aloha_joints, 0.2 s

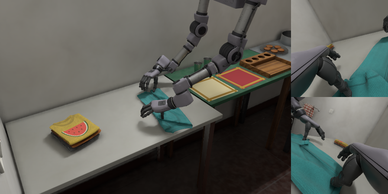R joints 1 0 43 -65 37 57, 443 -120 844, 31 41 -86, 80 37 47, 64, tips 15 8 124, 24 87 126, 5 87 125, -14 87 122, -36 87 109. L joints 10 0 58 64 -30 -66, 516 137 840, 24 -31 -92, -87 34 -34, 96, tips 15 12 123, 26 -104 125, 5 -106 125, -16 -106 122, -40 -102 103. Torso joints 687. Base. Camera 926 1294 1703, -26 -81 -52, -95 32 -2
[0.175, -0.007, 1.014, 1.109, -0.529, -1.149, 1.00, 0.015, 0.012, 0.123, 0.026, -0.104, 0.125, 0.005, -0.106, 0.125, -0.016, -0.106, 0.122, -0.040, -0.102, 0.103, 0.012, 0.002, 0.747, -1.137, 0.648, 0.986, 0.67, 0.015, 0.008, 0.124, 0.024, 0.087, 0.126, 0.005, 0.087, 0.125, -0.014, 0.087, 0.122, -0.036, 0.087, 0.109, 0.687, 0.000, 0.000, 0.000]

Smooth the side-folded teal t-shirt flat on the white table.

[0.141, -0.017, 1.100, 1.020, -0.550, -1.056, 0.91, 0.015, 0.002, 0.124, 0.025, -0.097, 0.125, 0.005, -0.098, 0.125, -0.015, -0.099, 0.122, -0.039, -0.097, 0.106, -0.028, 0.008, 0.846, -1.215, 0.623, 1.082, 0.59, 0.015, 0.012, 0.124, 0.024, 0.083, 0.126, 0.005, 0.082, 0.125, -0.014, 0.082, 0.122, -0.035, 0.082, 0.109, 0.687, 0.000, 0.000, 0.000]
